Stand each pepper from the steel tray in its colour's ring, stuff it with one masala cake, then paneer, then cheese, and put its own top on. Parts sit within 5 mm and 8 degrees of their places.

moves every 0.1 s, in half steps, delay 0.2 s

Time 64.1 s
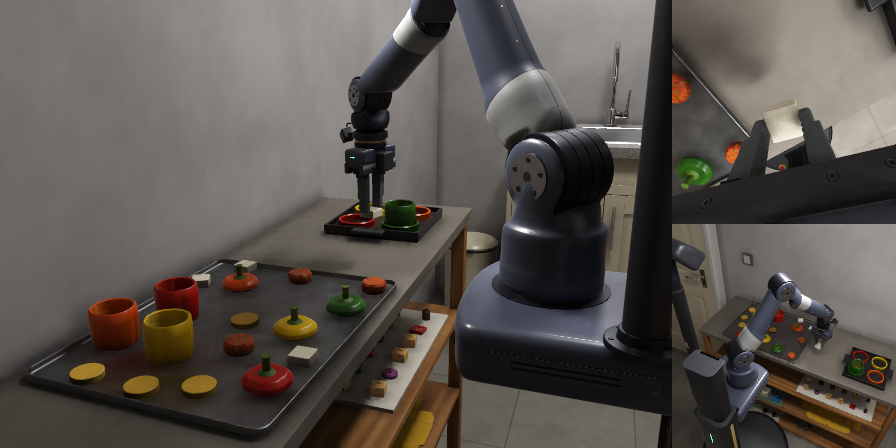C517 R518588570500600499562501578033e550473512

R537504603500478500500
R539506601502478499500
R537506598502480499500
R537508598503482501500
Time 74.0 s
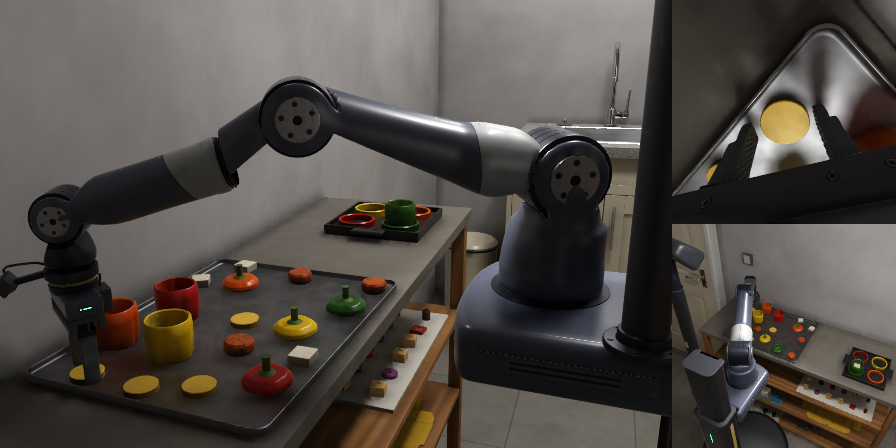C517 R410615455500600500443500582058e489525461

R501496502500500500497
hold
R503498501500500500497
hold
R503498501501500502497
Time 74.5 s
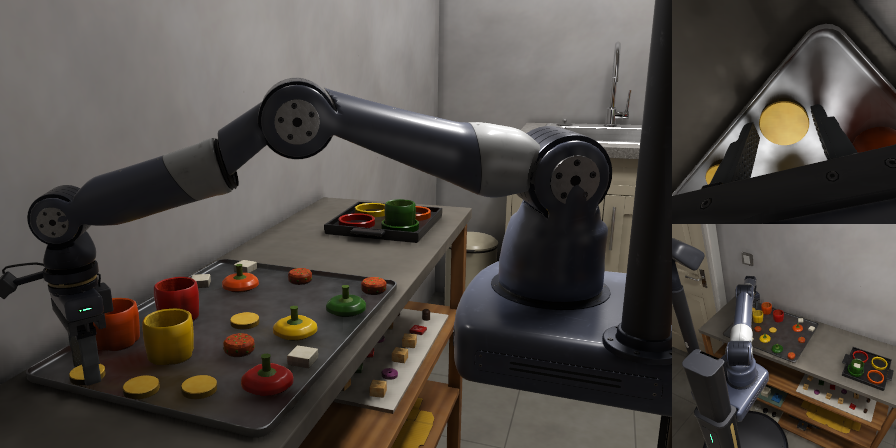C517 R409615455500600500443500582055e489526461

hold
R503498501500500500497
hold
R501498502500500500497
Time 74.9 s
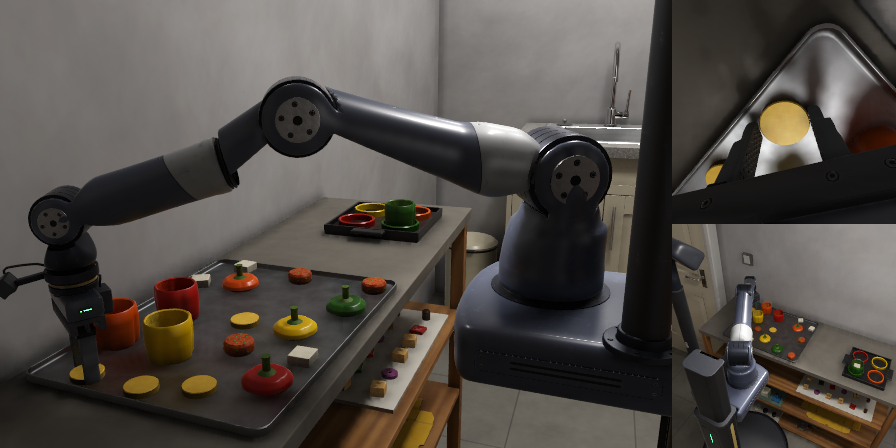C517 R409615455500600500443499582049e489525460

hold
hold
hold
R503480501
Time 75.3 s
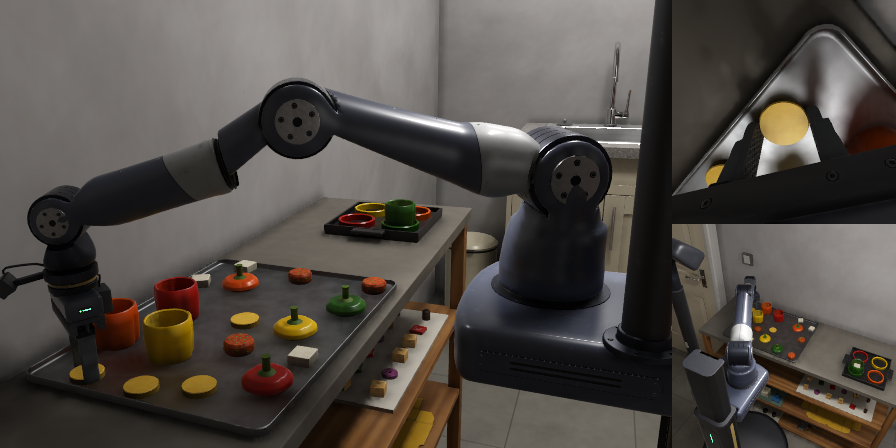C517 R409615455500600500443500582046e489526460

R504456502
R508426504
R513412513
R534422540500502500500
R556446569500506500500
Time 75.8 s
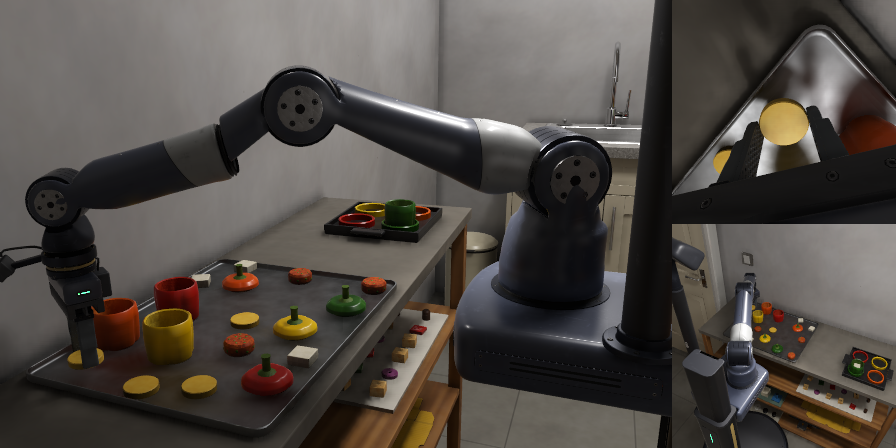C517 R410607455500600500443500582046e490520461

R566462584500508500500
R568472587500508500500
R568480587499508498500
R568482587499510498500
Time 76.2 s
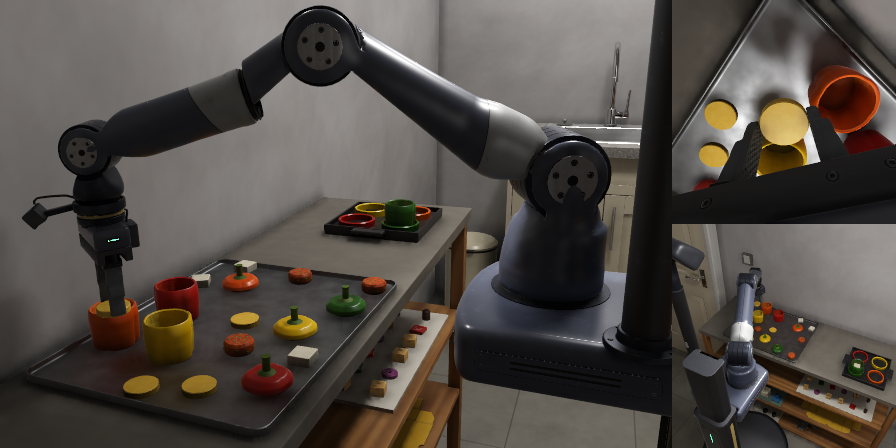C517 R419594468499600500446499584046e498502467

R572484589500510500500
R570488588500508500500
R572490589502510499500
R568490587502510499500
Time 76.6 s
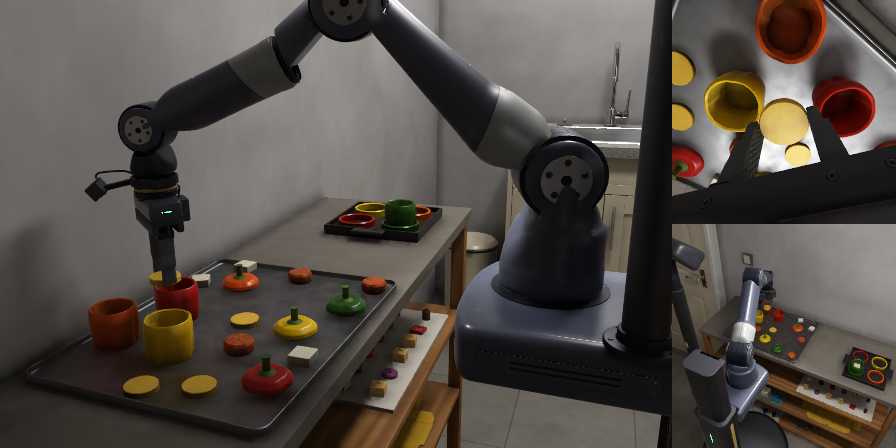C517 R434590487500600500452500588046e508489477

R568490587500510500500
R569492589500512500500
R569494589500512500500
R569496586502512499500
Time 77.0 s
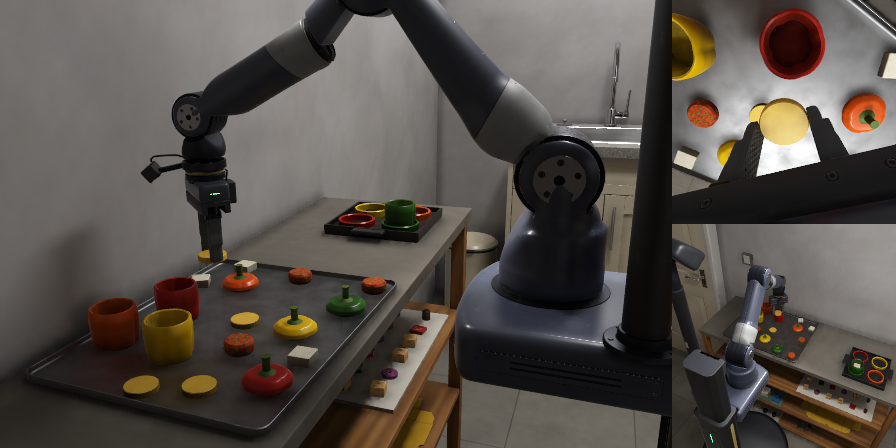C517 R449588506500600500459500591046e517482486

R568494587502512499500
R568496587500510500500
R569496589500510500500
R569496589500512500500
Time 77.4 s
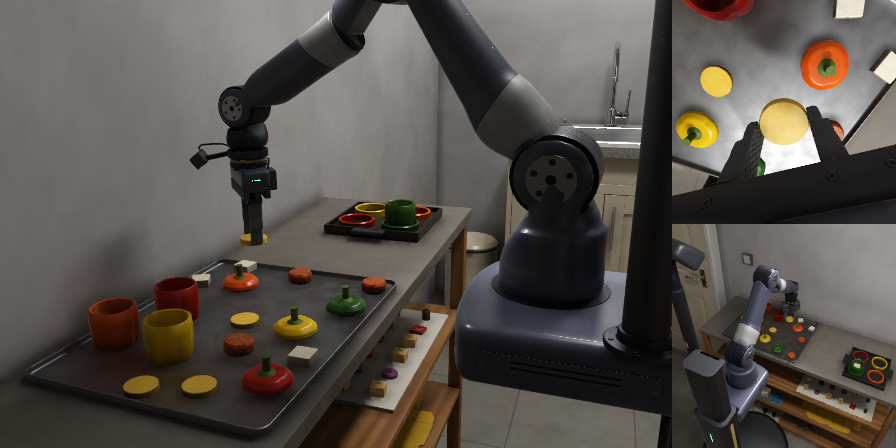C517 R464587526500600500468500595046e525478494

R568498587502512499500
R568498587502512499500
R568500587500512500500
R567500585500512500500
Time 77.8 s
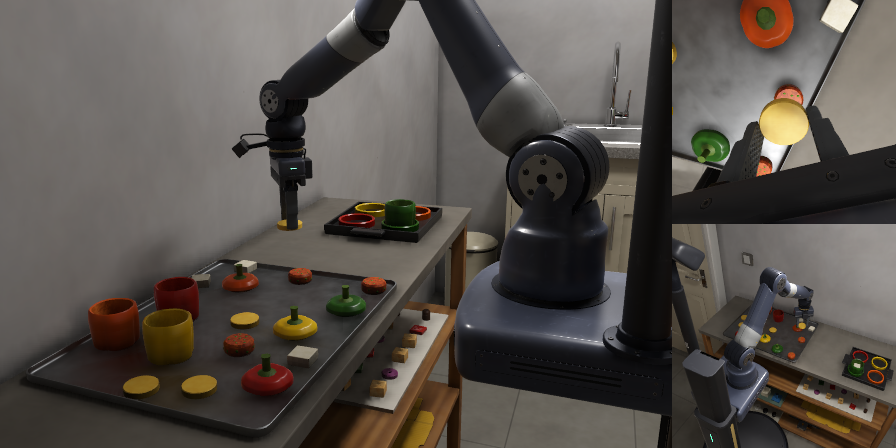C517 R479587545500600500476500597046e532477503

R569500586502510499500
R571500588502510499500
R569500589500512500500
R566502588500512500500
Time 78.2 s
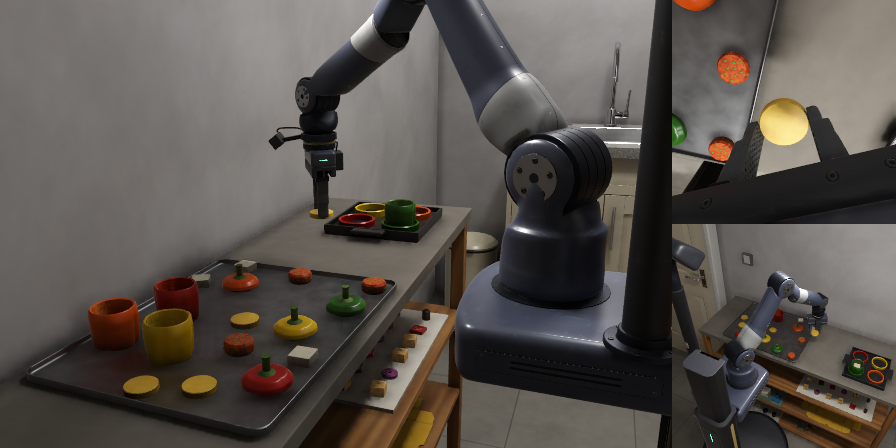C517 R494587564500600500484500599046e538478512

R568504587502510499500
R568504587502510499500
R568502587500510500500
R568504587501508502500
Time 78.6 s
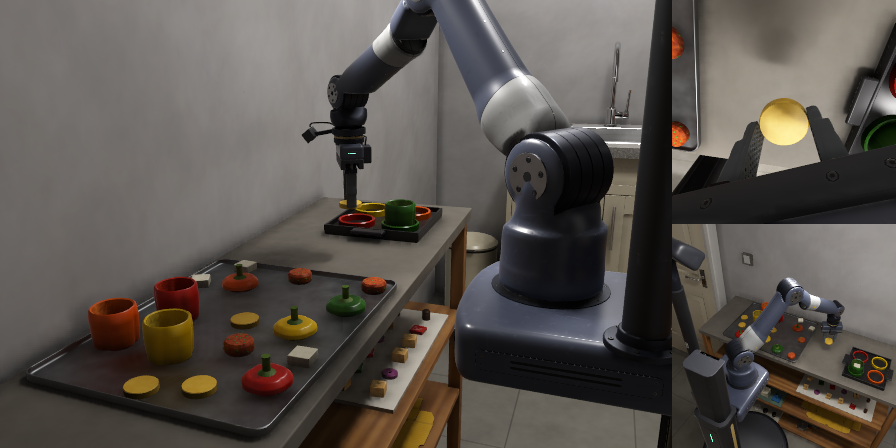C517 R509588584500600500493500600046e545483522

R569508589503508501500
R567510585502508499500
R563510580500508500500
R560512575500506500500
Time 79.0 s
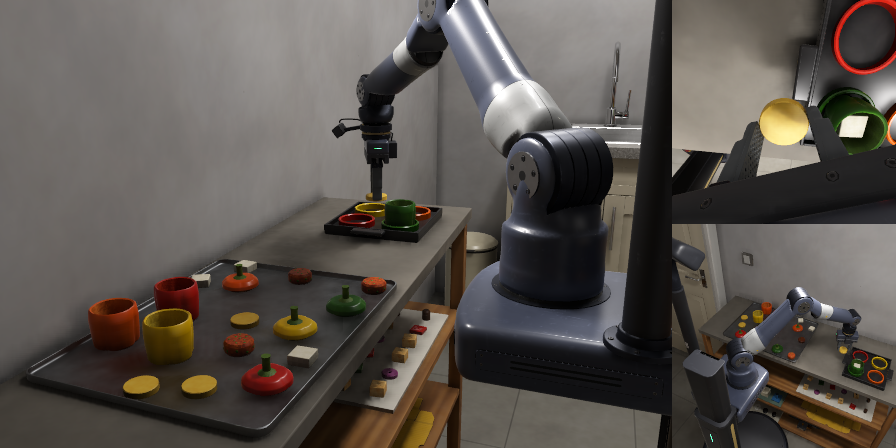C517 R524589603499600500499500600046e551490533

R546518558502504499500
R528520534
R511510512
hold
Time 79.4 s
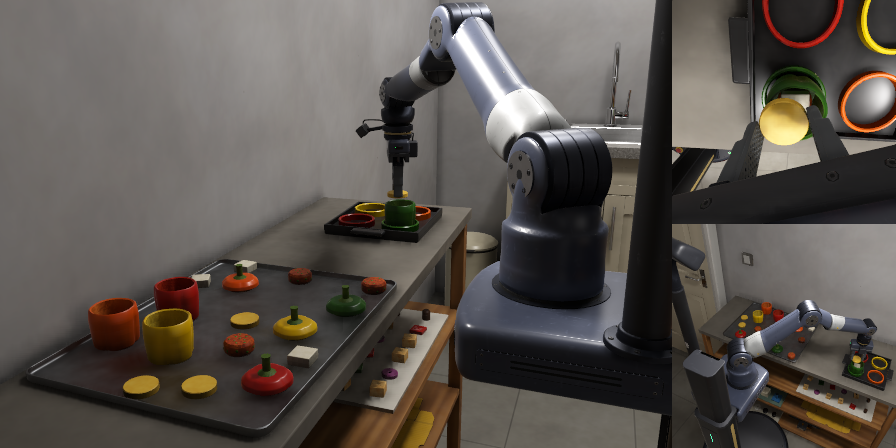C517 R536593620500600499504501600046e556502543

R499498498
hold
R501500497
R501506497
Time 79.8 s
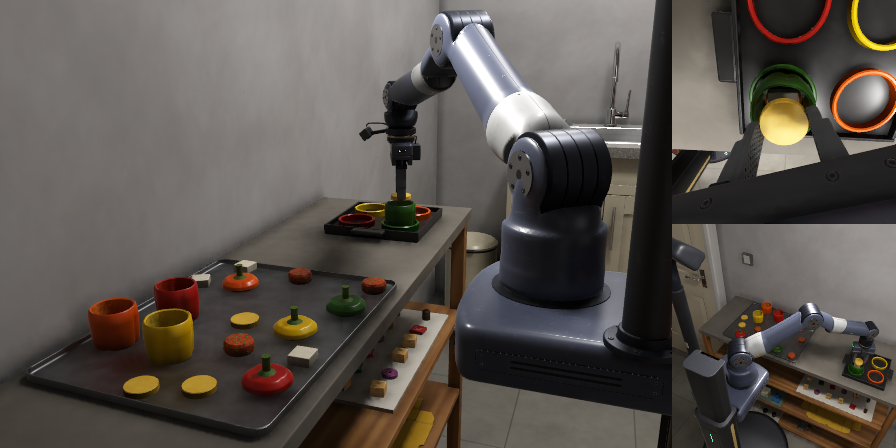C517 R538594621500600500504500600046e557504545

R499512498
R498516497
R498512497500500500510
R499506498
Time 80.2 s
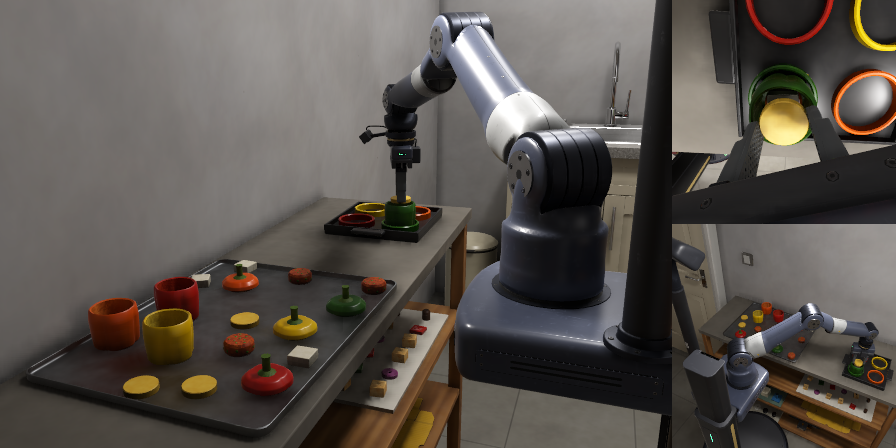C517 R538597621500600500504500600046e557504545

hold
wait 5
R499498496
hold
hold
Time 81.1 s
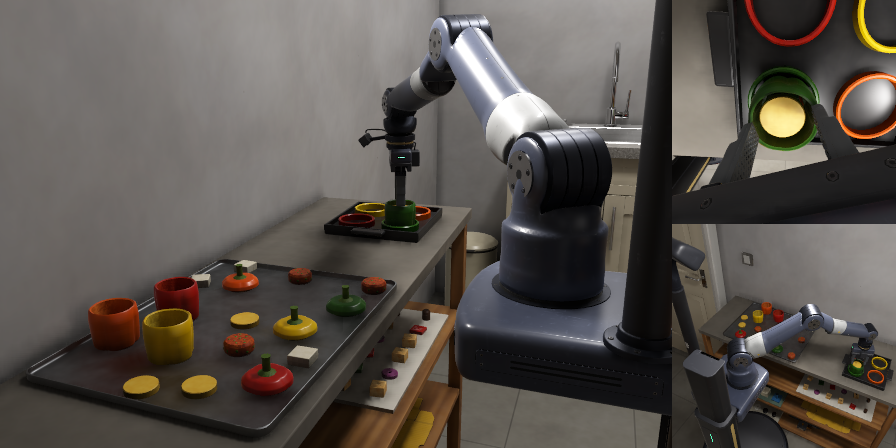C517 R537598621500600500504500600056e556505546

hold
R498482494
R496466483500502500476
R488464453
R479472422500504500500
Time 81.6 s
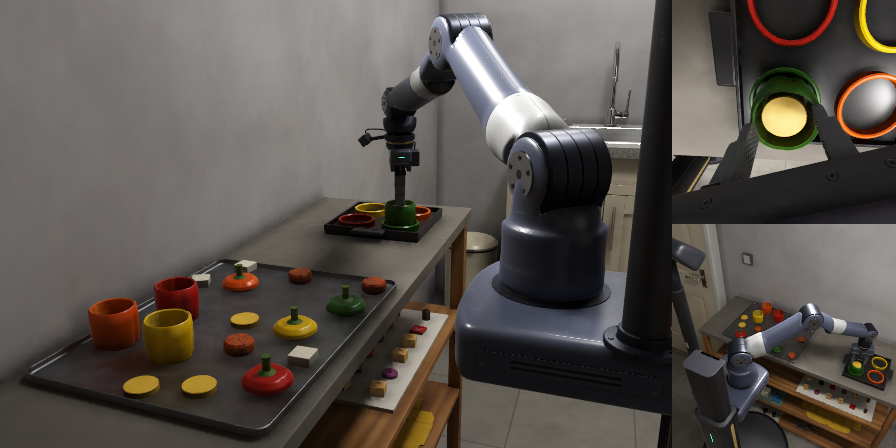C517 R537597621500600500504500600056e556504545

R473480402500506500500
R472488396500508500500
R471494395500510500500
R471498395500510500500
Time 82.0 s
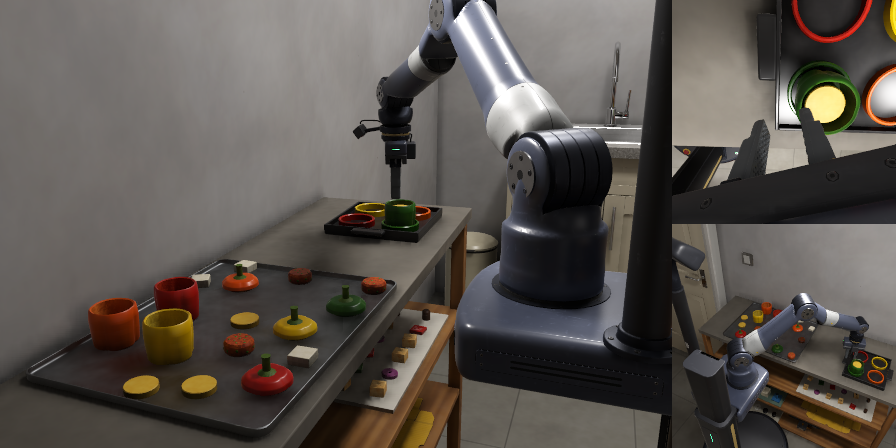C517 R533591606500600500507500600032e555491535

R469500393498510501500
R471500395498510501500
R472502396500510500500
R471504395499510498500
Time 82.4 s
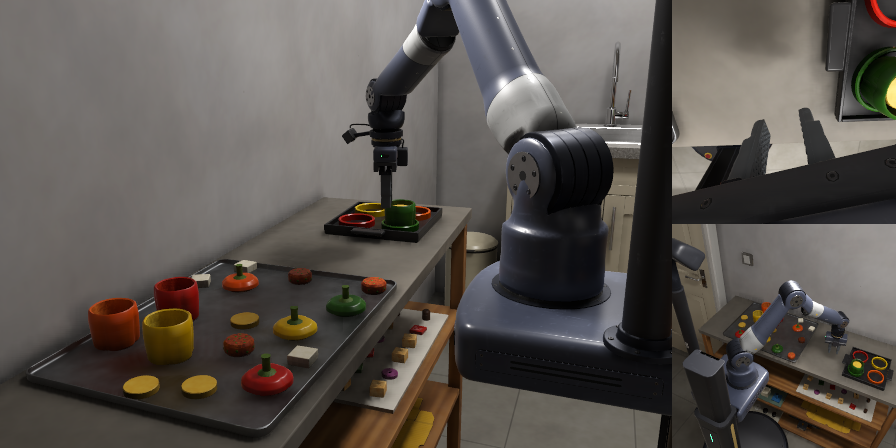C517 R526590584500600501515499599032e553479522

R470506397497510499500
R472508396498512501500
R472508396498512501500
R472508396500510500500
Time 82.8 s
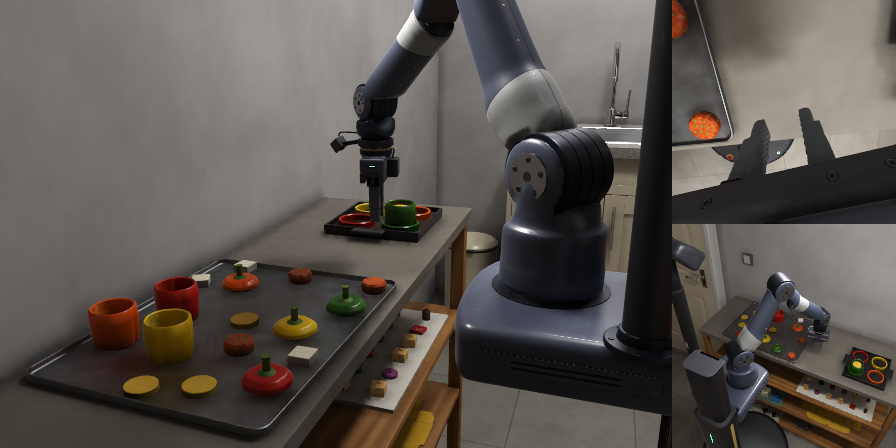C517 R519591561500600500522500597032e550472510

R470510397500510500500
R470512397498510501500
R471516399498508501500
R472518401498508501500
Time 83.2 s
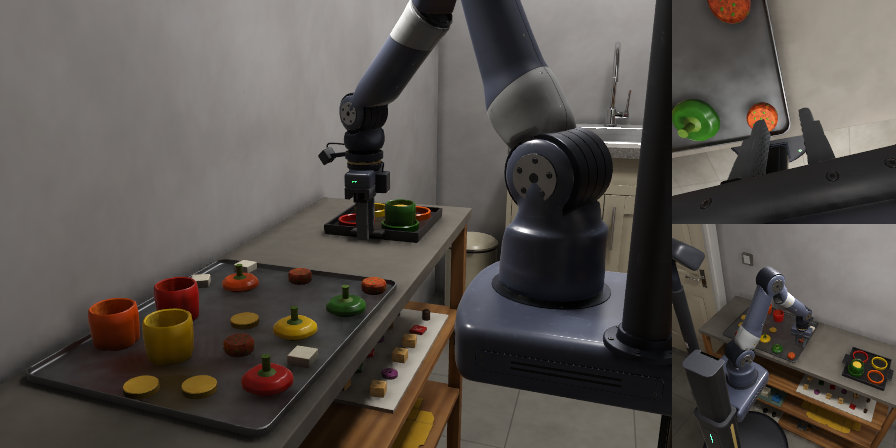C517 R512593538500600501531499595032e548467499

R472522404498508501500
R474524411500506500500
R482526437500504500500
R489524462
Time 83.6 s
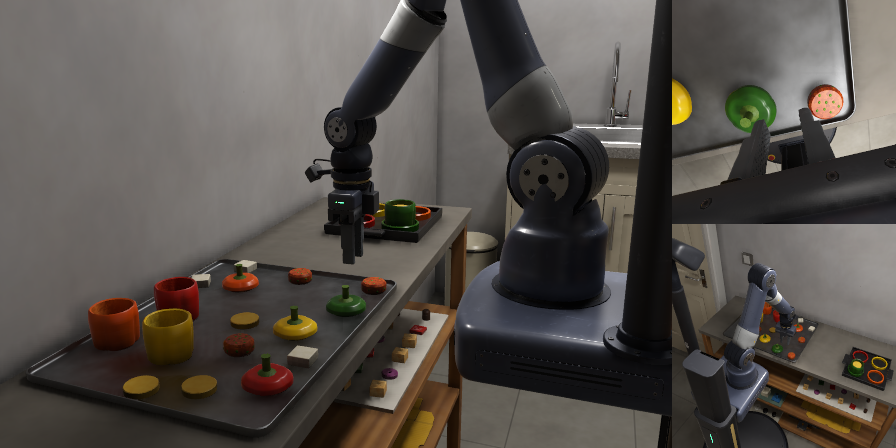C517 R506597516500600500537500593032e543466491

R494514484
R499504496
hold
hold
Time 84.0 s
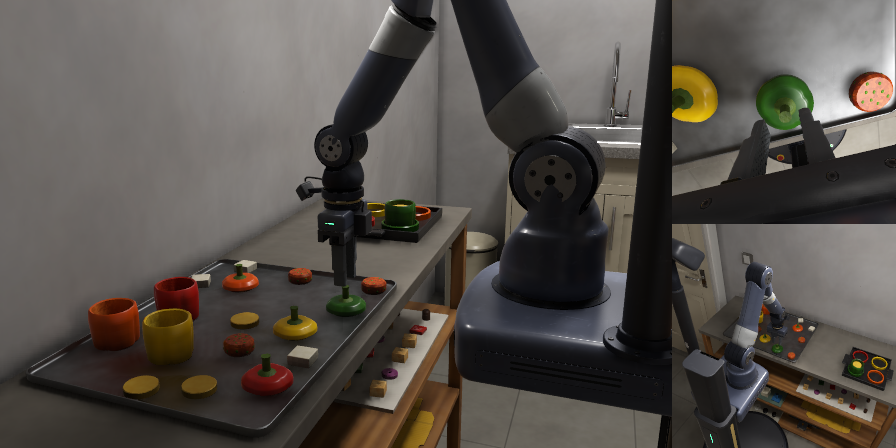C517 R502602506500600501538499592032e538468488

hold
R501500502
R502500503
hold
R501500502
hold
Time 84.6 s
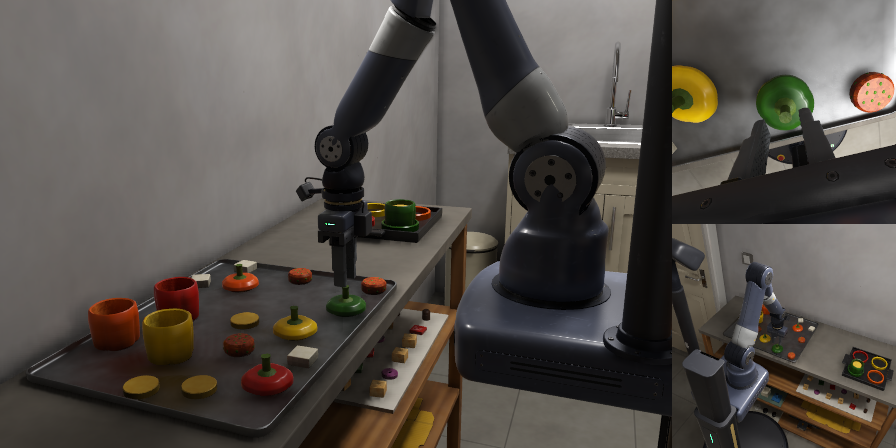C517 R503602507500600500538500592032e538468488

hold
R501510502
R501520502
R501524502
R501522502
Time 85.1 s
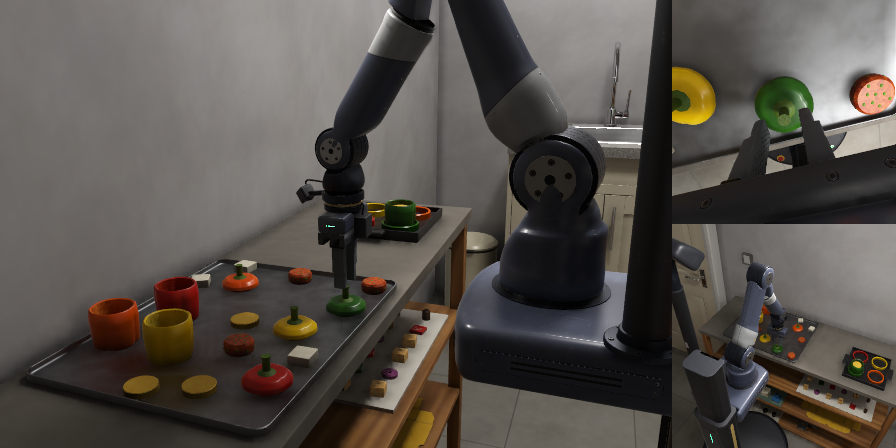C517 R503604507500600500538500592032e537469489

R502512499
hold
hold
R501500502500500500478
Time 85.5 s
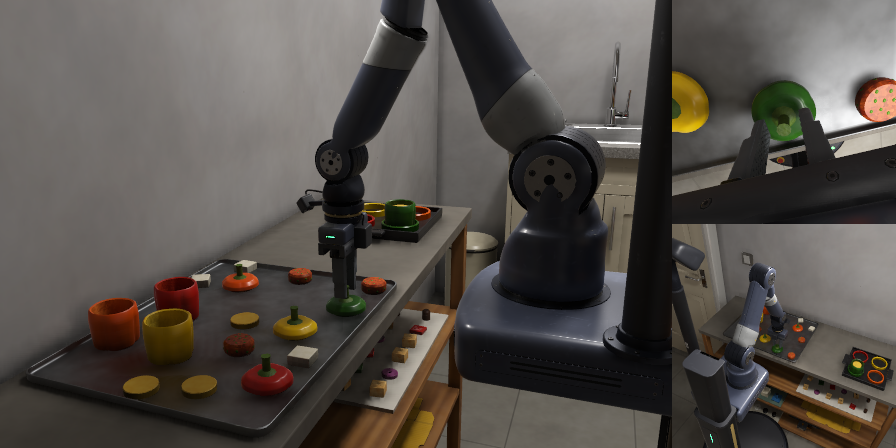C517 R503608507500600500538500592032e533471491

hold
hold
R502498499
hold
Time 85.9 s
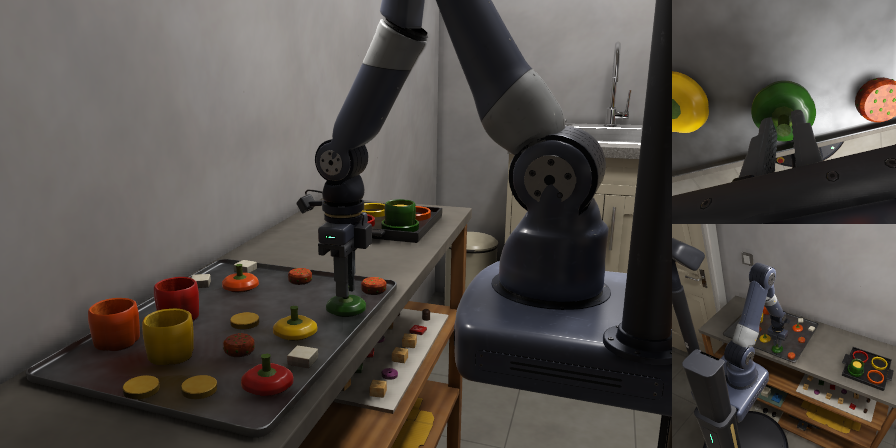C517 R503608507500600500538500592014e533471491

hold
R501498502500500500497
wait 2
R502500499
hold
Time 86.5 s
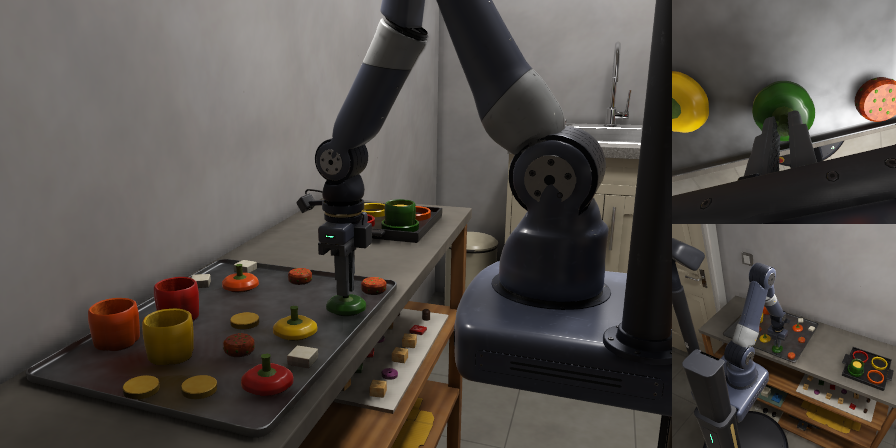C517 R503608507500600500538500592012e533471491

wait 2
R501482502
R502462503
R508442519498502501500
R513434537
R521436563500504500500
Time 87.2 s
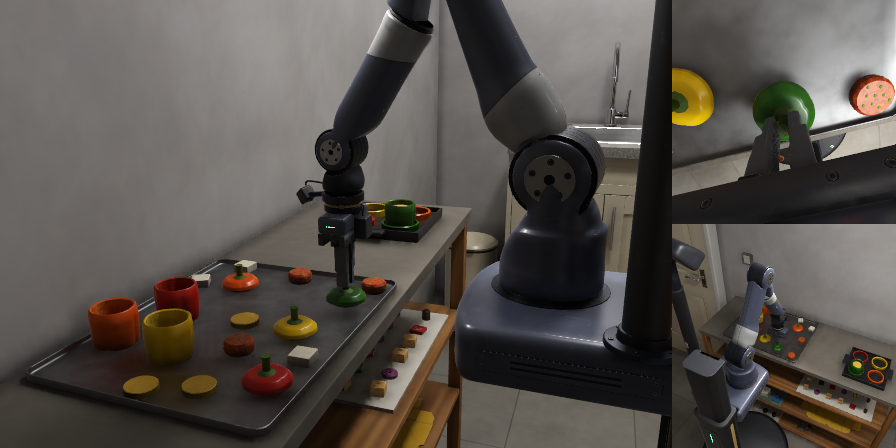C517 R503602508500600500538500592012e536469489

R526448582502506499500
R529460594500508500500
R529470594500508500500
R529474598500508500500
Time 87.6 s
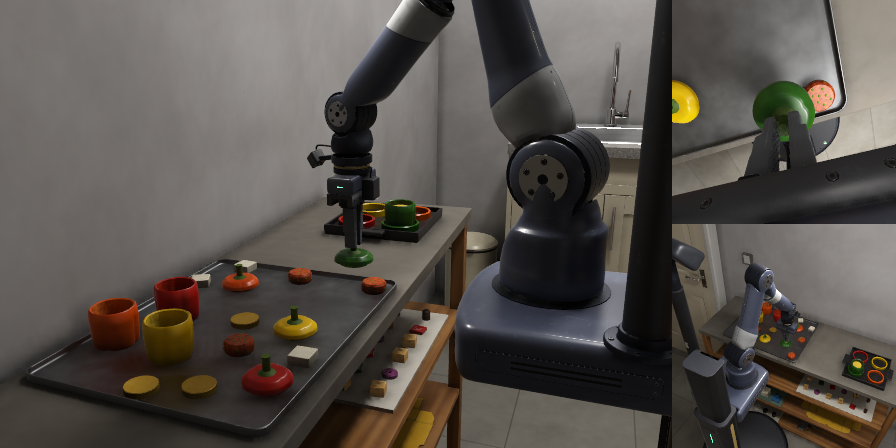C517 R507590522499600500542500591012e548464489

R531478600502508499500
R531480600502508499500
R529484598500508500500
R529486598500510500500
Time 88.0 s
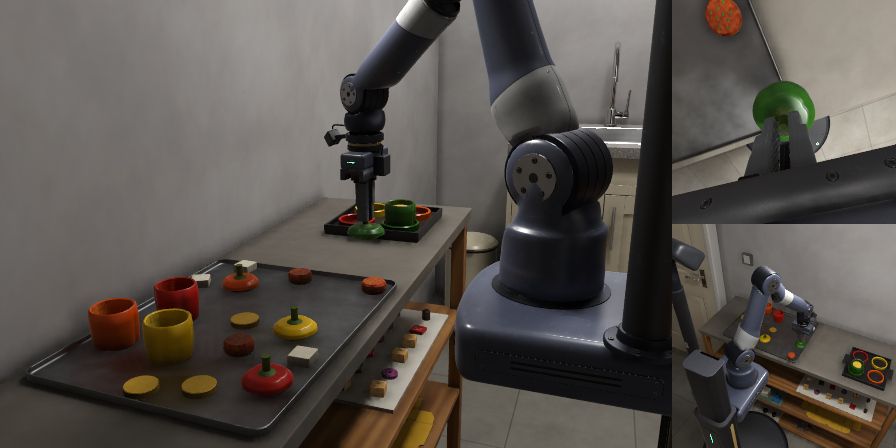C517 R514584544499600500547500588012e552465496

R529488598502510499500
R531488600502510499500
R531490600502510499500
R529492598500508500500
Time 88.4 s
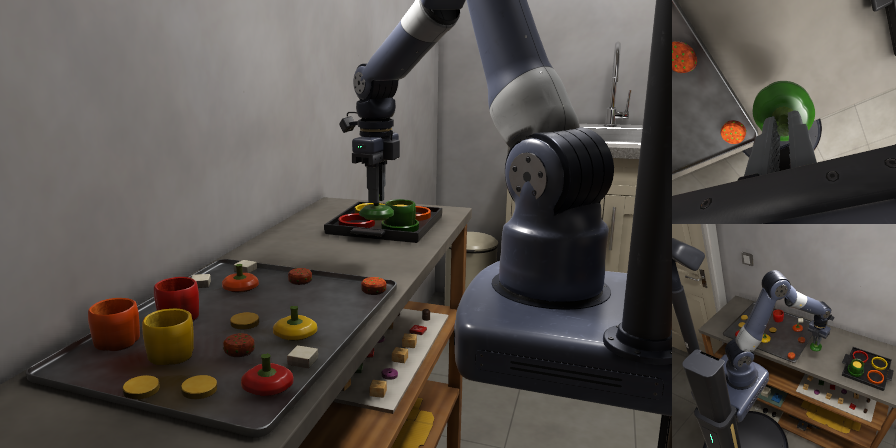C517 R520581566500600500554501584012e553469507

R529494598500508500500
R531496600502508499500
R531498597502508499500
R531500600501508502500
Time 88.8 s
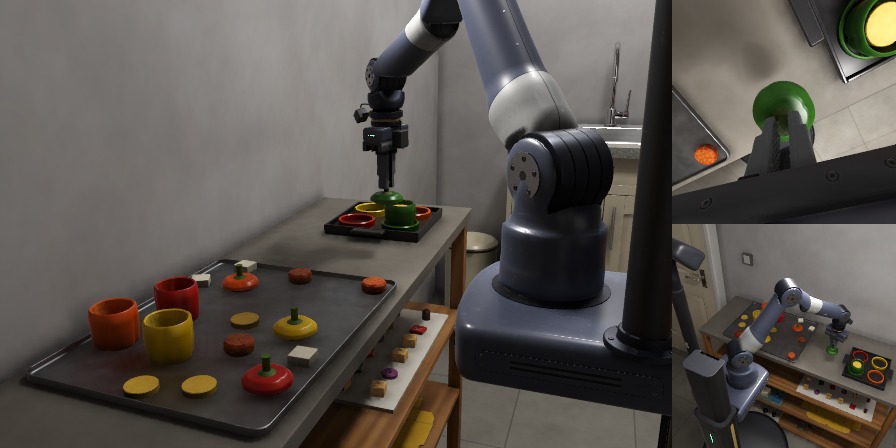C517 R527580588500600499559501581012e555476519

R531502600501508502500
R530508595502508499500
R525512584
R518516560503502501500
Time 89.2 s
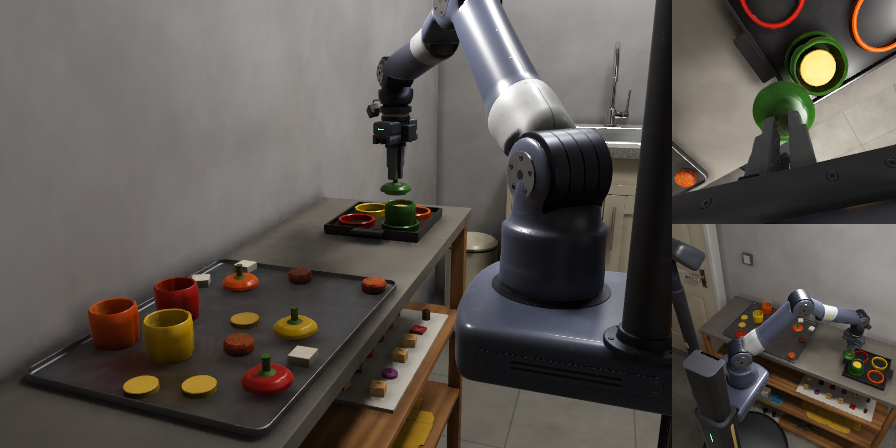C517 R534581610500600499564501577012e556488533

R512518535
R504510514
R499502503500500500500
hold
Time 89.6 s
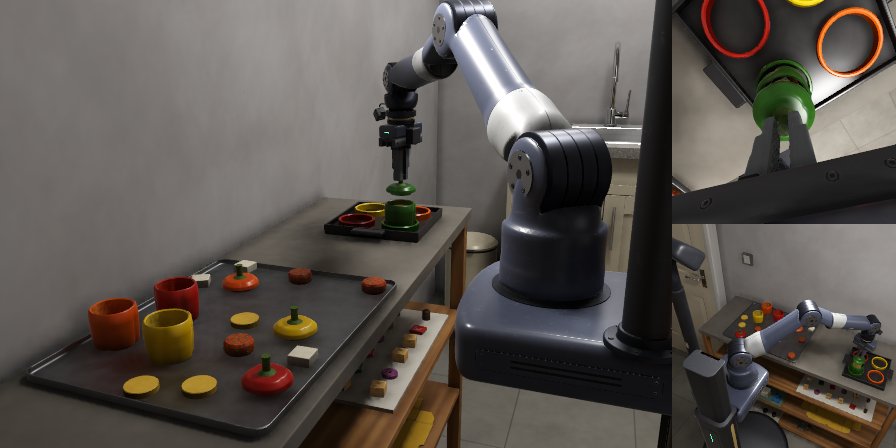C517 R538585621500600500565500576012e558499542

R501498497
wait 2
R499498496
hold
R499496496
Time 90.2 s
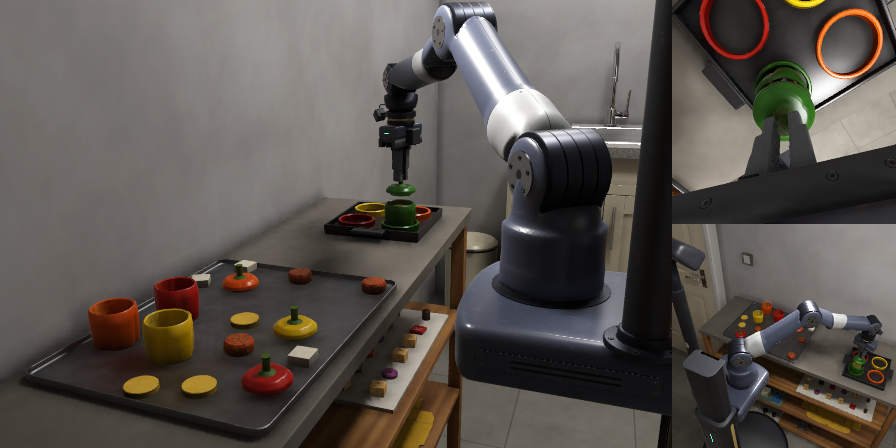C517 R538585622500600500565500576012e557500543

R501496497
hold
hold
R502510499
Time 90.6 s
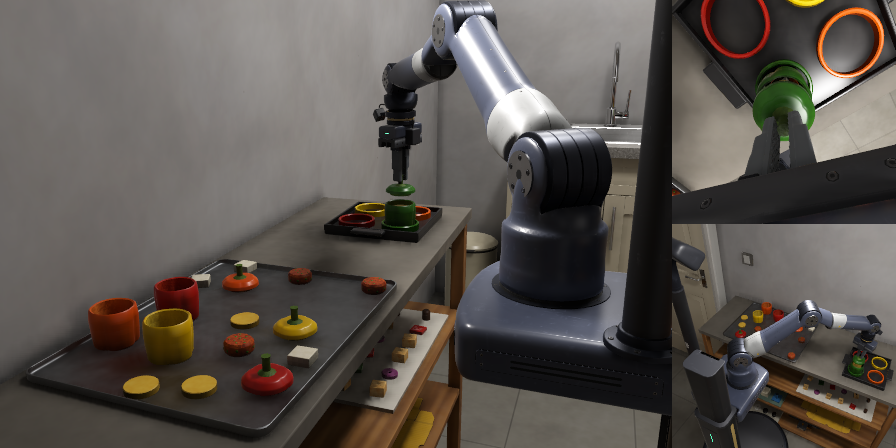C517 R537585621500600500565500576012e557500543

R502520499
R500526500
R500524500
R501522497
R501516497500500500516
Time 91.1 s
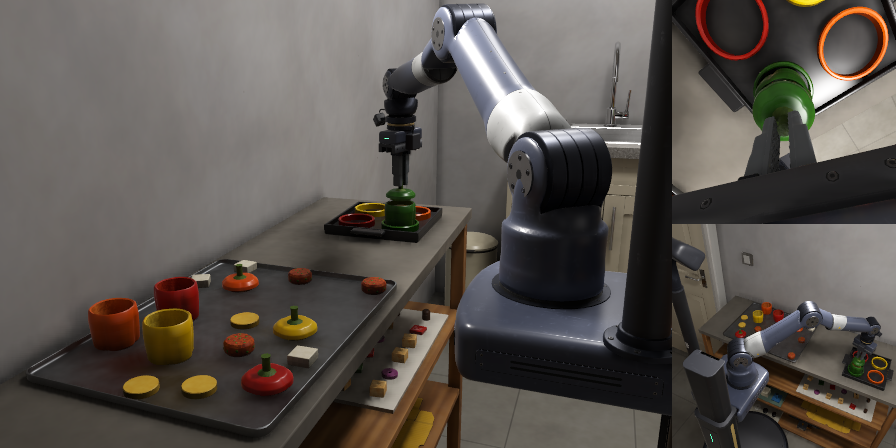C517 R538588621500600500565500576012e557501544

R501508497
hold
hold
hold
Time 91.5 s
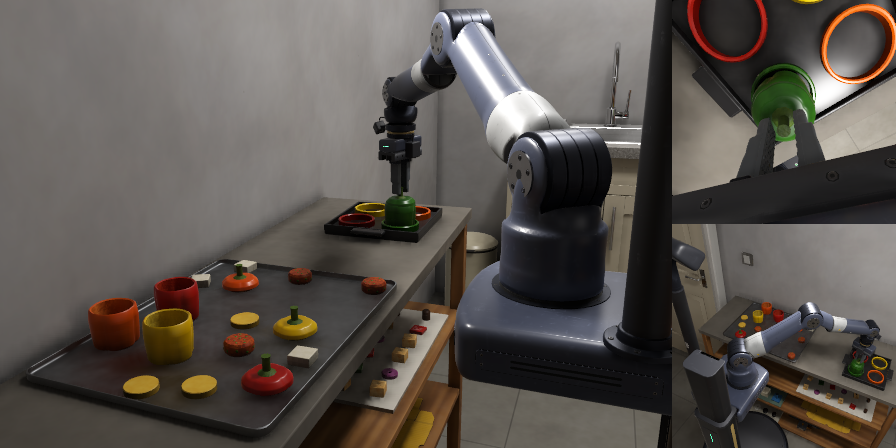C517 R537592621500600499565501576026e557503545

hold
R501478497
R497458495
R484446479
R465446458
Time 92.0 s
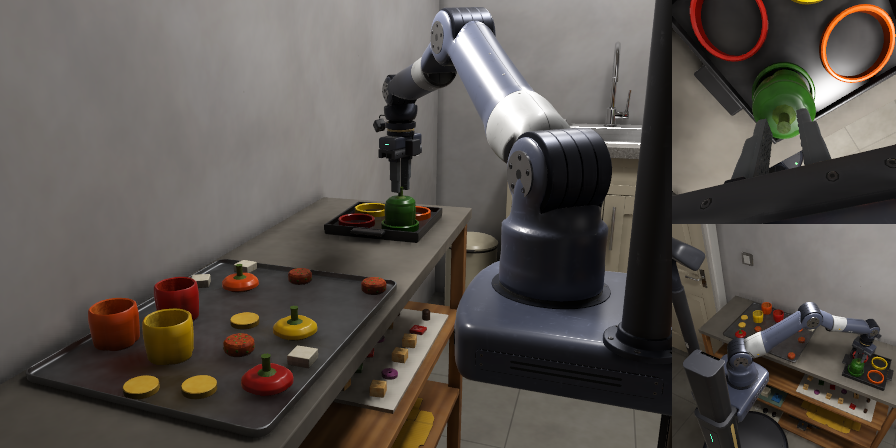C517 R537590621500600499565501576028e557502544

R448462436500498500500
R435482423500496500540
R428492418500496500540
R429496415500496500540
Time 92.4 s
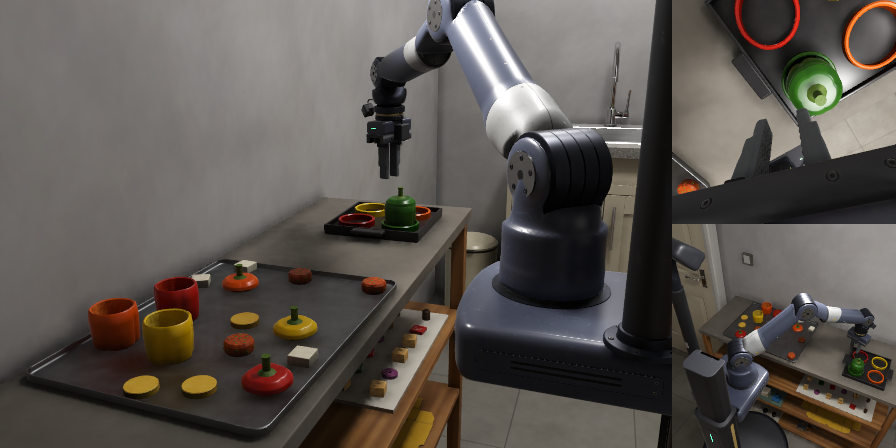C517 R528581611500600500564500576028e554493537

R429498415500496500540
R428500418500496500540
R428502418500496500535
R427502416498496501500
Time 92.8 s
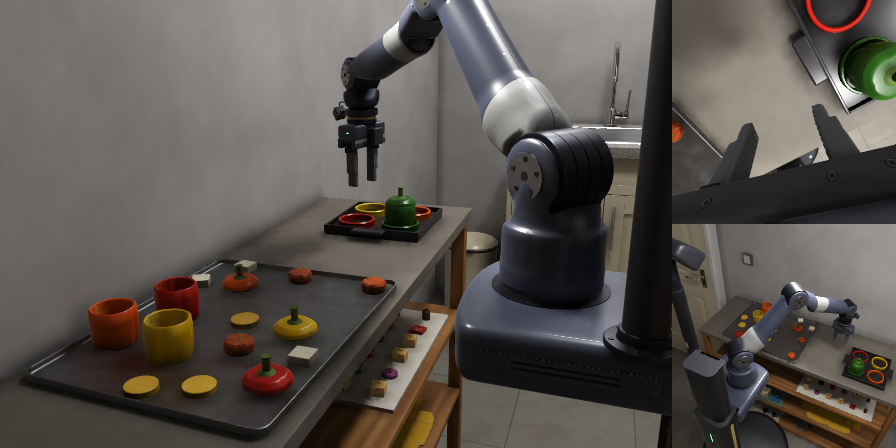C517 R512580593500600500562500578062e548484526

R431504419498494501500
R430504417500494500500
R429504415500494500500
R428504418498494501500
